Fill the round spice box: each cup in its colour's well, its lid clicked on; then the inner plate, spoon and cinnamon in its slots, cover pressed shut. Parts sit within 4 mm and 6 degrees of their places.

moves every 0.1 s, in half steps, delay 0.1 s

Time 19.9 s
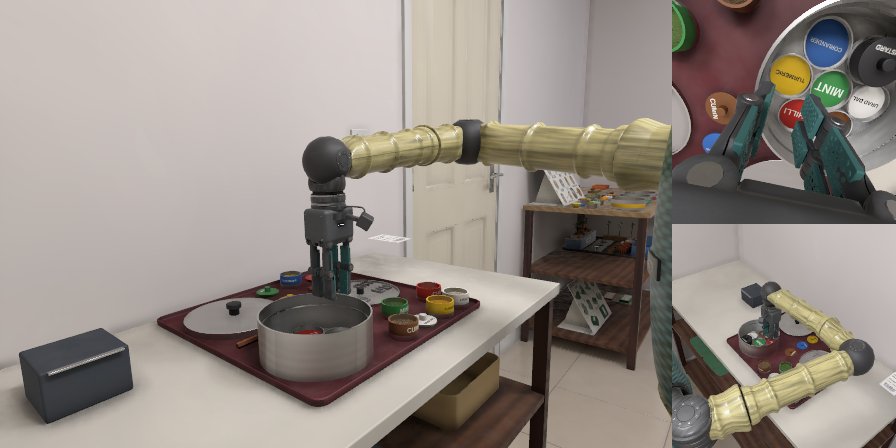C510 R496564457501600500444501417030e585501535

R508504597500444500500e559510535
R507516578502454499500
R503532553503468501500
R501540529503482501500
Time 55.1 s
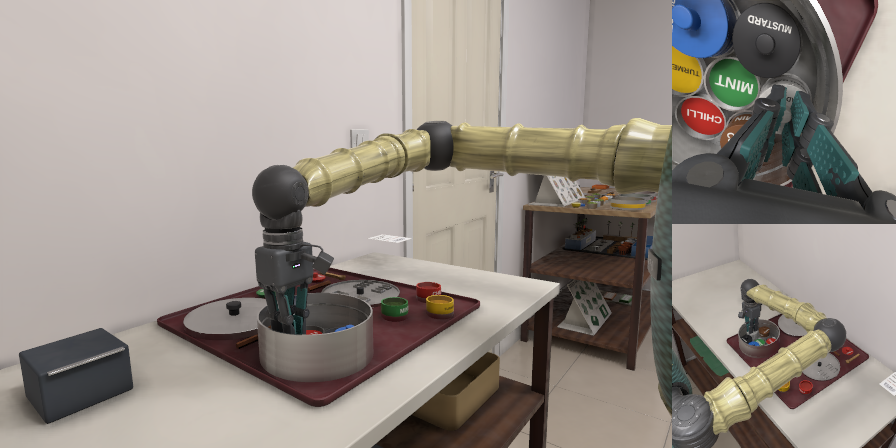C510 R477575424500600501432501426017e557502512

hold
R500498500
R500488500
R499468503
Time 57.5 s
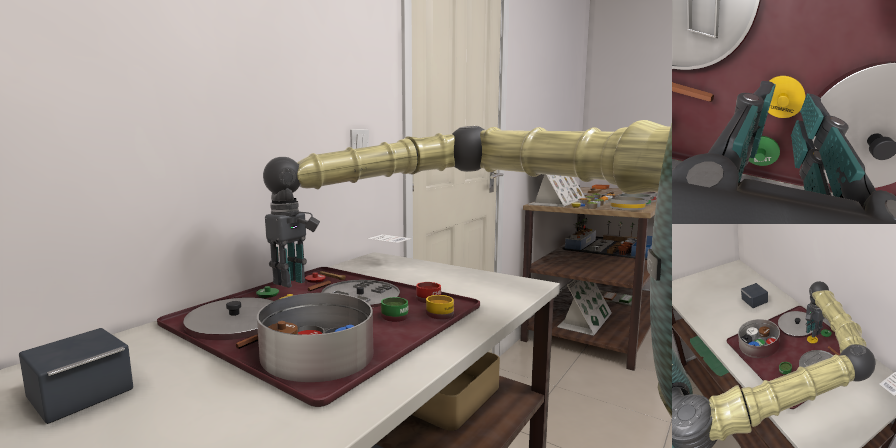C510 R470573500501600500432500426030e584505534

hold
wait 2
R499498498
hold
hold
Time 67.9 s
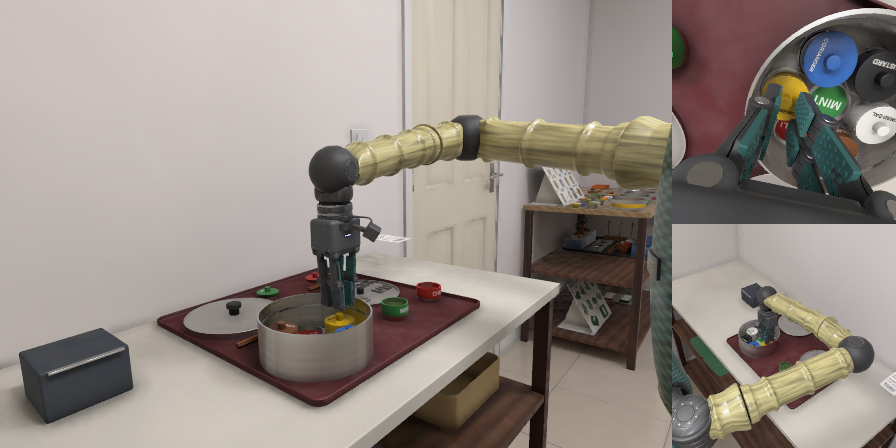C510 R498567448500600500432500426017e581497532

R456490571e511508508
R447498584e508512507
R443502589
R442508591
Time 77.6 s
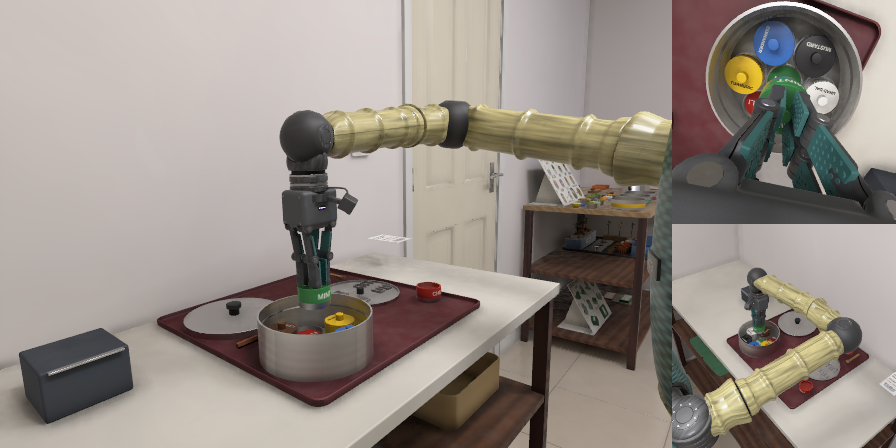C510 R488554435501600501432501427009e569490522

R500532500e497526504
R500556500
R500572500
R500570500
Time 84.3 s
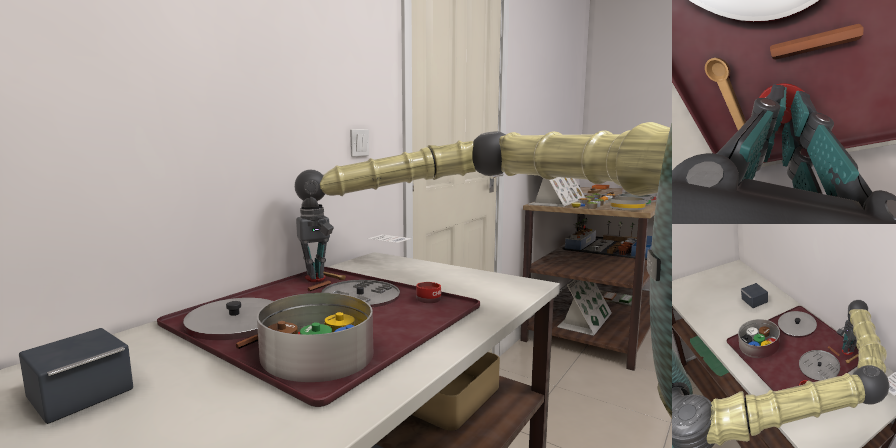C510 R483582544501600500405500470009e601508544

R557468461
R577474448500500500500
R587484441e574496525
R590488439e577500523
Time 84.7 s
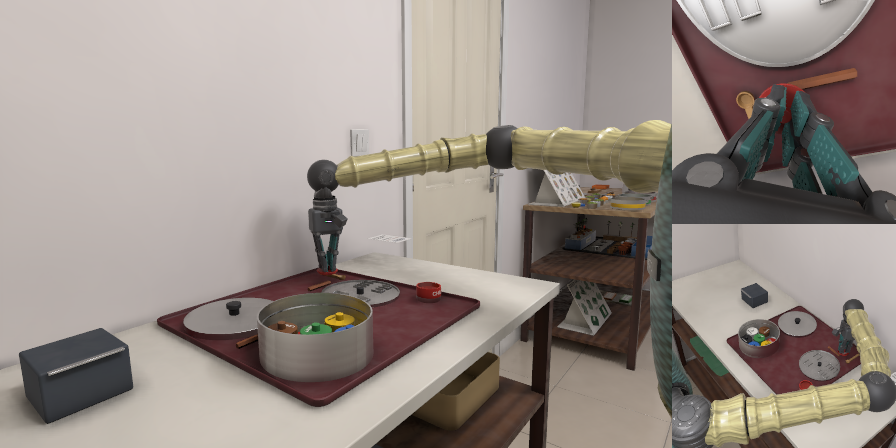C510 R496576535500600501405500470009e616505549

R592488438e576498519
R592486438e574494516
R592488438e570498513
R591488437e569500511
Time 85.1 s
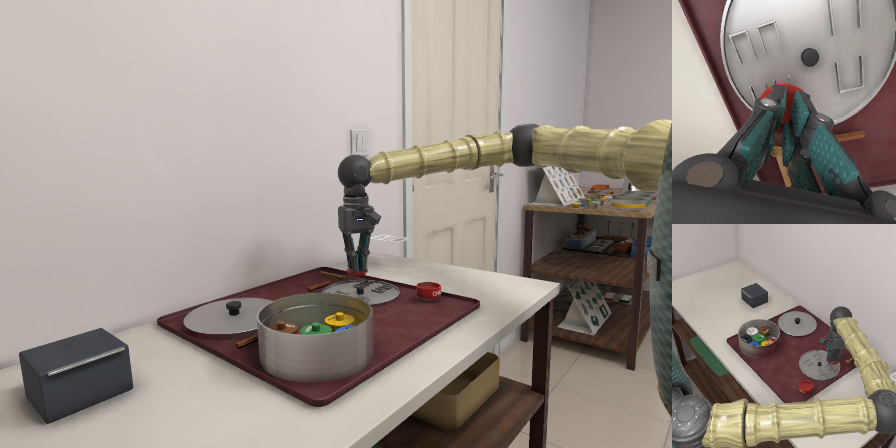C510 R513574524500600501405500470009e629504552

R592488438e565502509
R592488438
R591488437
R585488442
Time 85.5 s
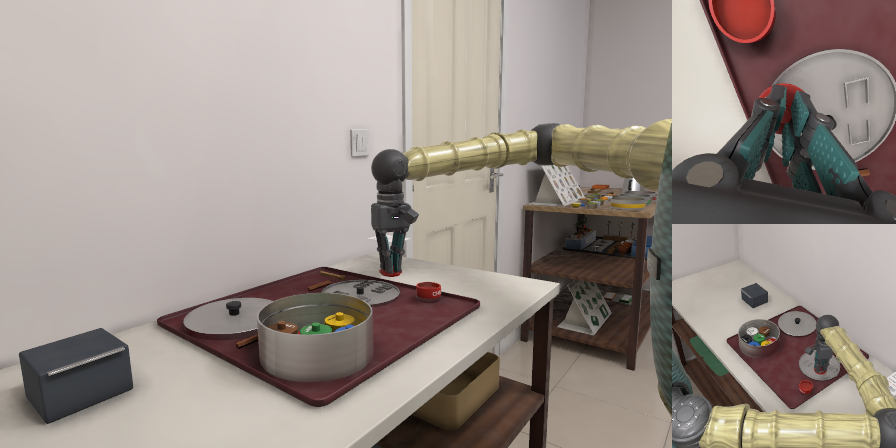C510 R533571510500600501405500470009e644504554

R575490449
R553494463
R533496476
R514498488
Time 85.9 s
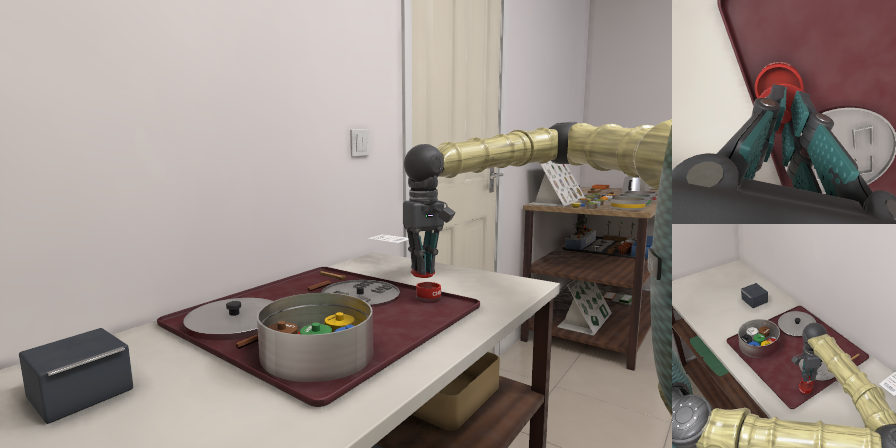C510 R548569500500600501405500470009e654504555

R504498495
hold
hold
R500514500
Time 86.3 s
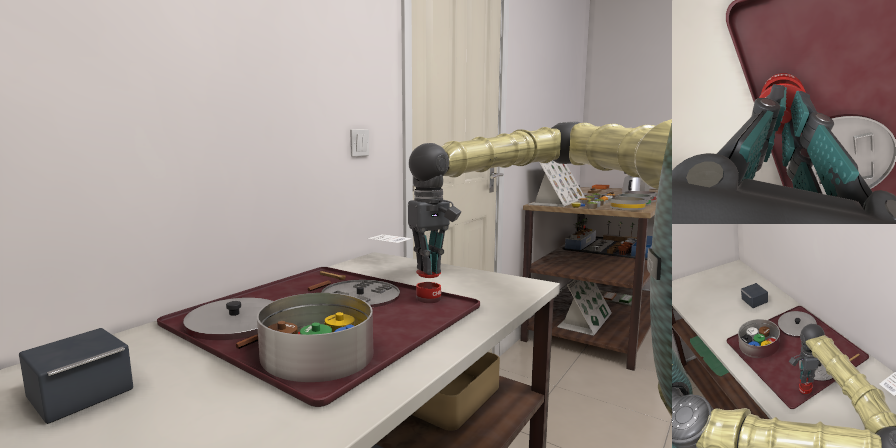C510 R550569498501600500405501470009e655504555

R500530500
R500538500e498518501
R499536498
R499532498
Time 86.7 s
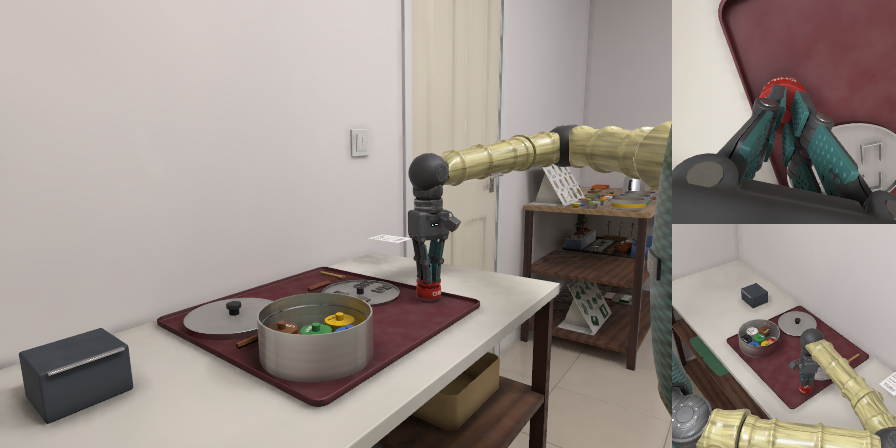C510 R550576498501600500405501470009e655506555

R501528497
R501528497
hold
hold
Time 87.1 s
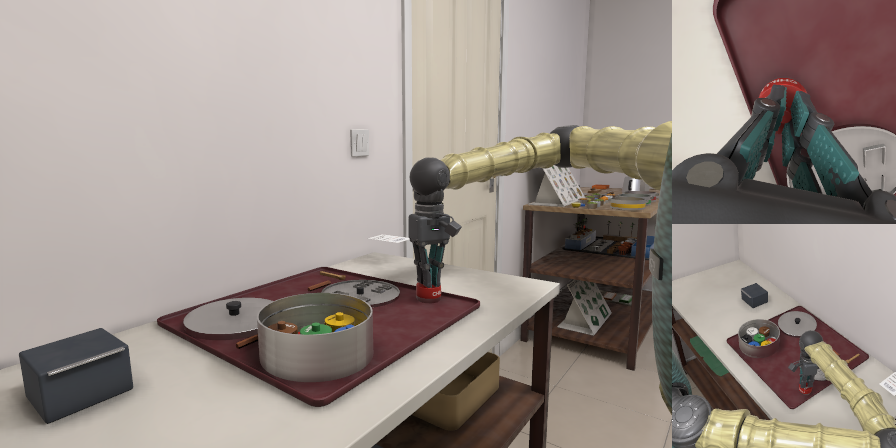C510 R550577498500600501405500470009e655506555

R501516497
R499502498
R494478492
R483452484
R459444469
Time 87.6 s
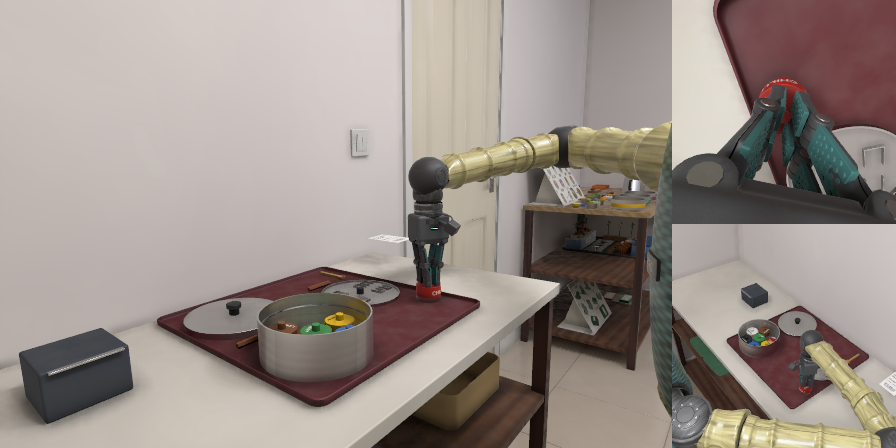C510 R550575498500600500405500470009e654506555

R436454452e413476494
R420466442e392480489
R417472440e390478483
R416474438e395478480
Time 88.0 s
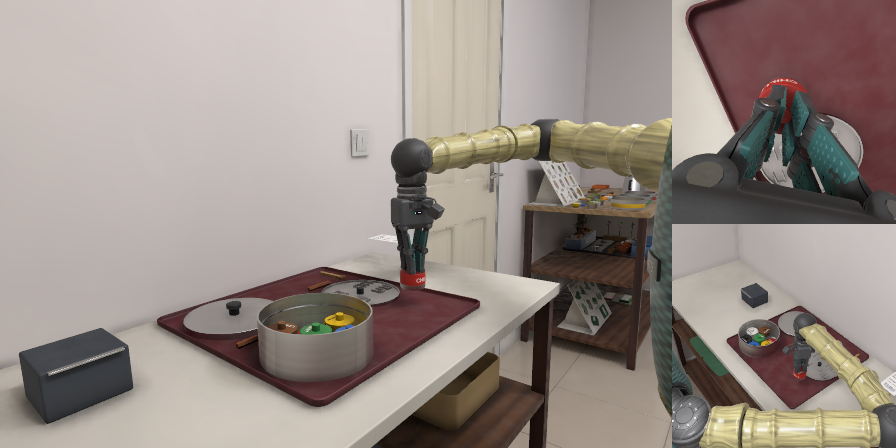C510 R535565487501600500405501470009e631499552

R415472436e394482474
R415472436
R416476438
R416476438
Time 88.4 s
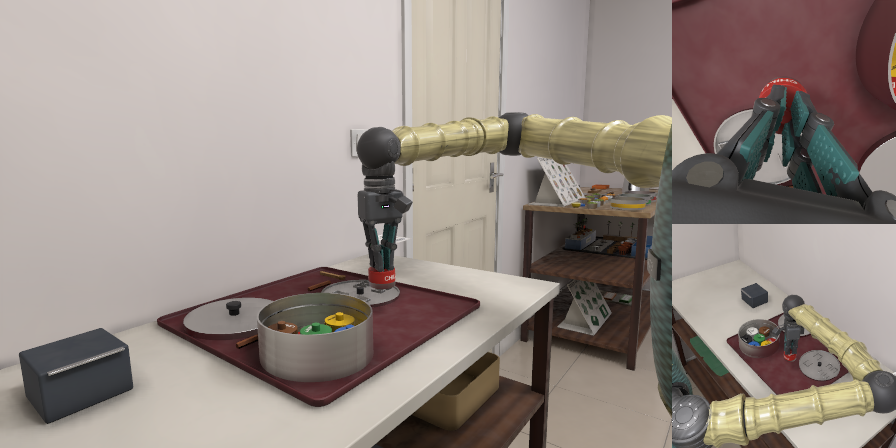C510 R517559474501600500405501470009e608494545

R415478436
R413484437e404492451
R414490439e411500452
R420494442
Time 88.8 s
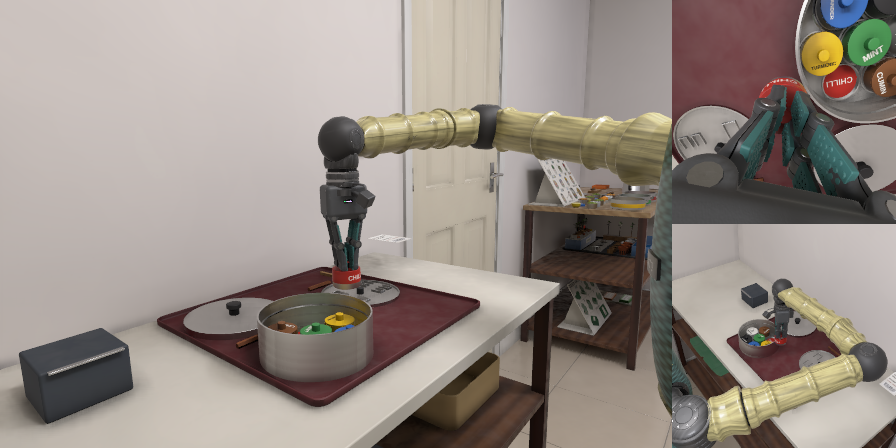C510 R500555462501600501405501470009e592492537

R430496449
R451498462
R471500479
R487500493
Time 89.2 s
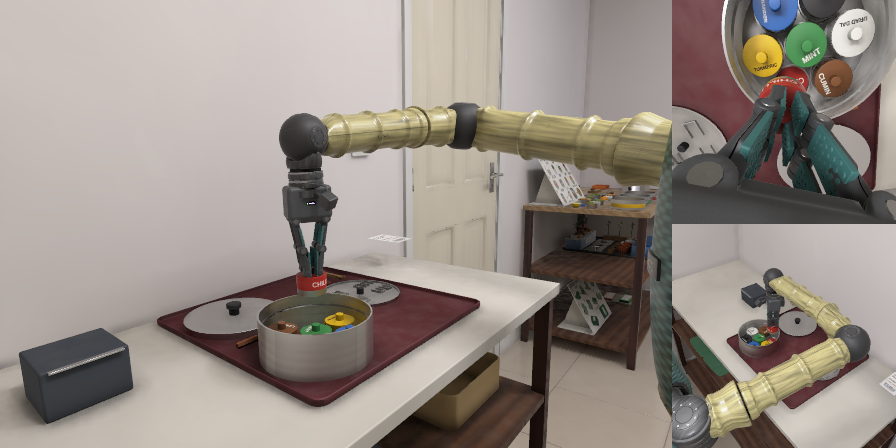C510 R485554451501600501405501470009e576491527

hold
hold
hold
hold
hold
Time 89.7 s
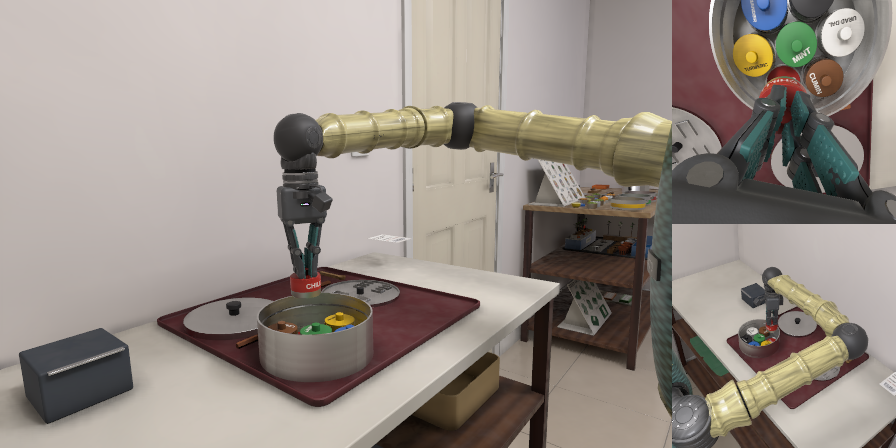C510 R483554450500600500405501470009e575491526

hold
R501500502
hold
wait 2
R501514497
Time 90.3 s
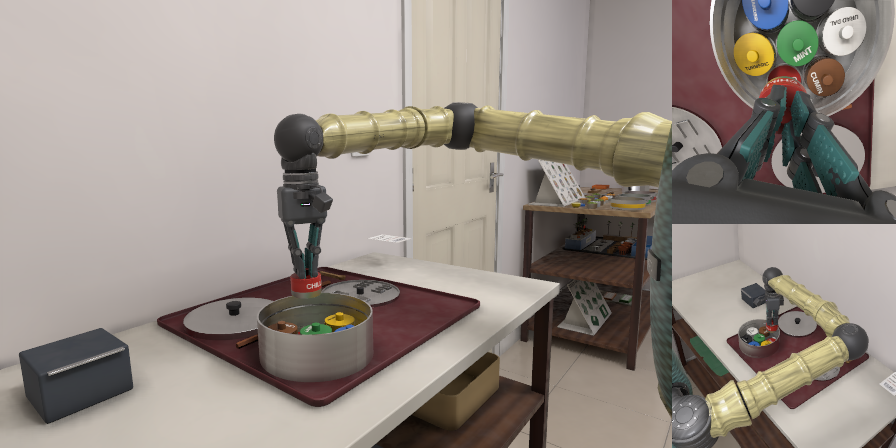C510 R483554450500600500405501470009e575491526

R501532497
R500556500
R500570500e495538503
R499568498e495540503
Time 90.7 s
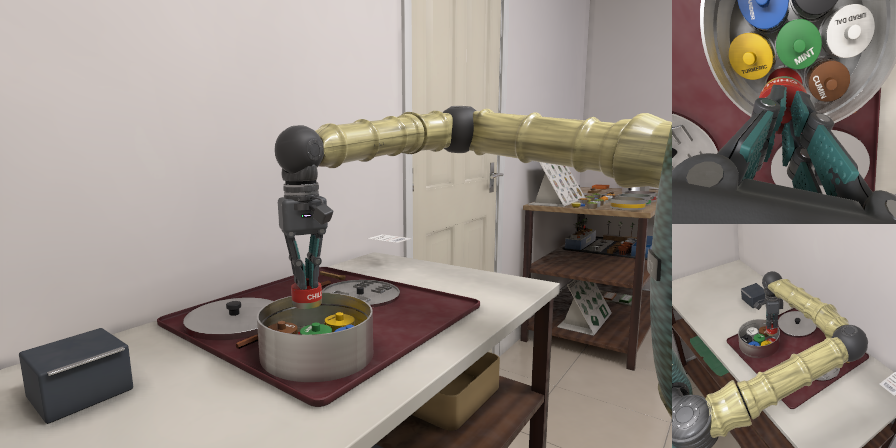C510 R483563450501600500405501470009e574496527

R500556500
R500540500
R502526499
R499512498
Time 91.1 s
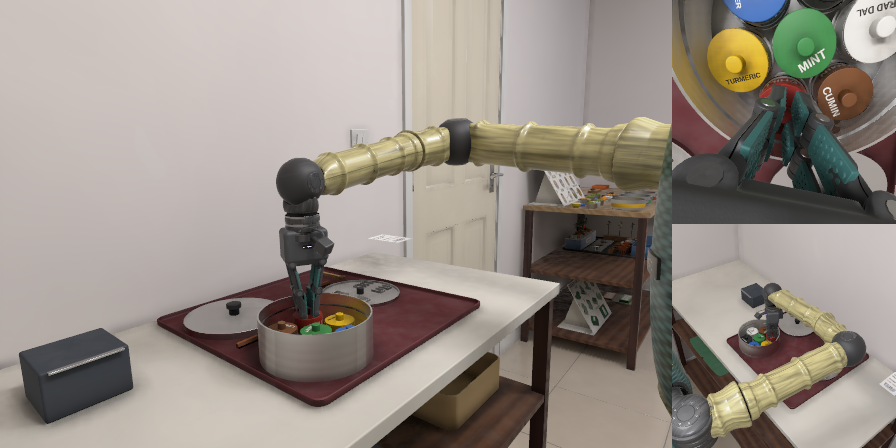C510 R483575450501600500405501470009e573501527

hold
hold
R500504500500500500510
R500504500500500500508
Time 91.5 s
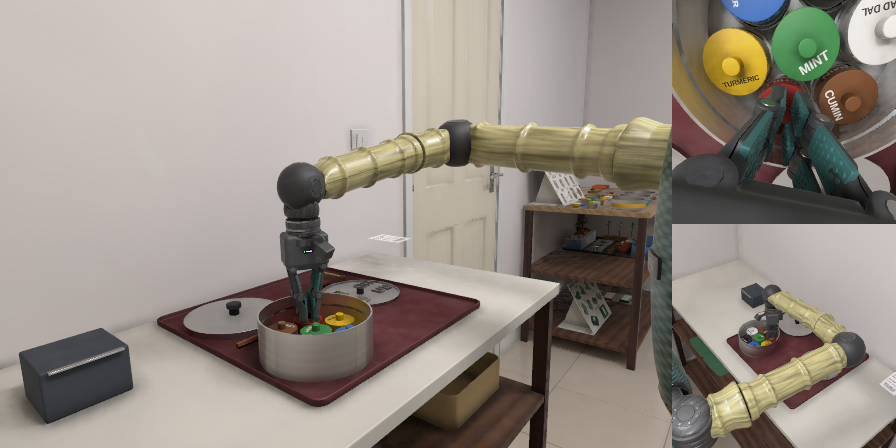C510 R483575450501600501405501470009e573501527

hold
hold
R500498500
R500488500
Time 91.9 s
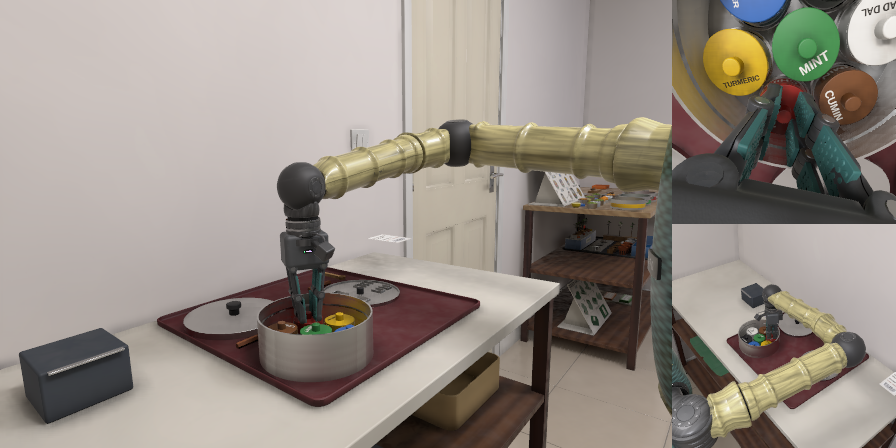C510 R483575450501600501405501470017e573501527

R499468503
R503446505
R508446516500510500500
R515466533500528500500
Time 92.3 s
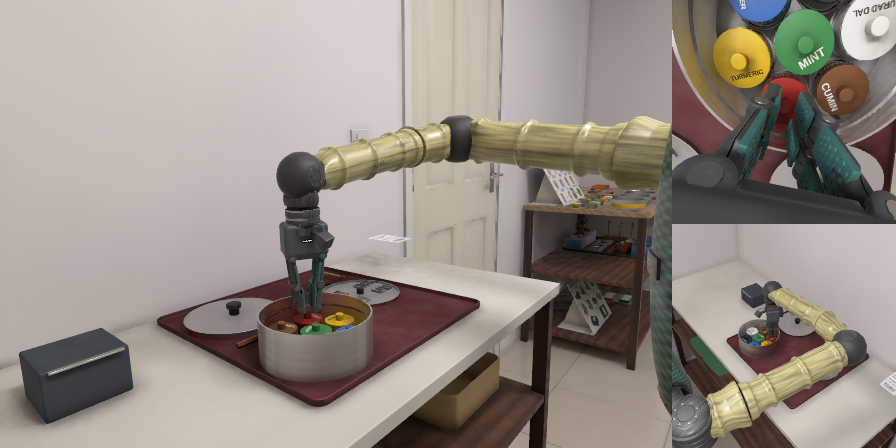C510 R483569451500600501405501470017e574498527

R522484550500542500519e539496527
R529494564500552500500e553500536
R534500570500558500500e558500537
R536504574500564500500e560502536
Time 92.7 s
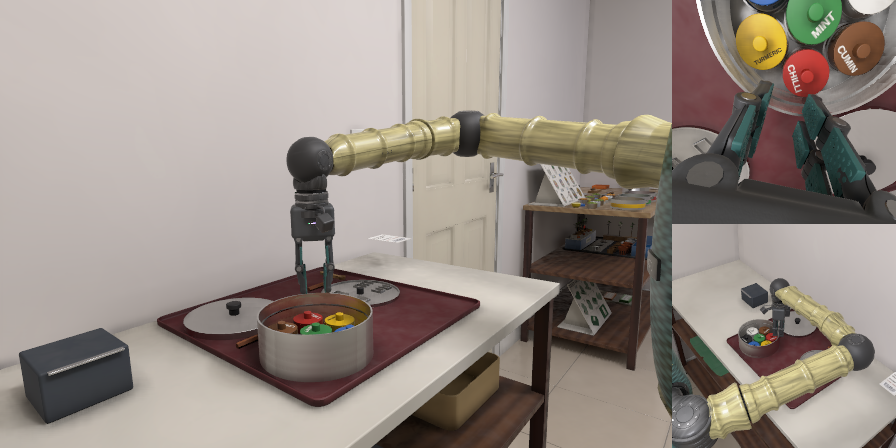C510 R489564463500600500400500504036e586495535

R535510576500564500500
R537514584500562500500
R538516586500562500500
R538516586502564499500
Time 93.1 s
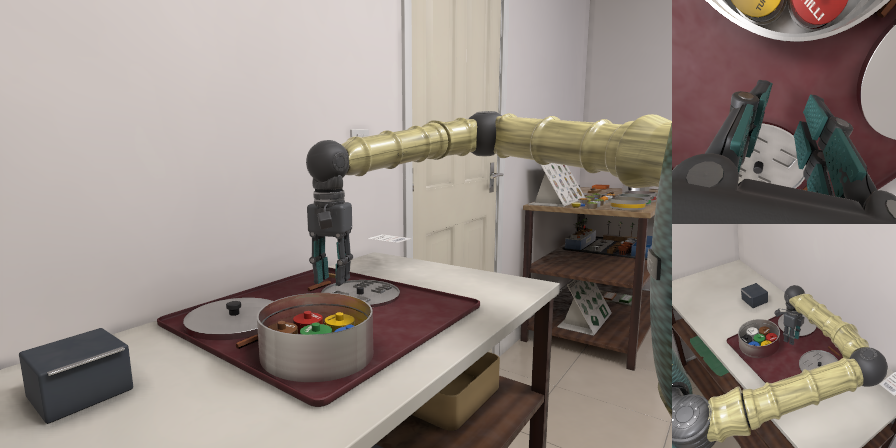C510 R496566478500600500411500545036e597496541

R540516585502566499500e567512528
R539516583500566500500e568518527
R537516580500564500500
R534514575500560500500
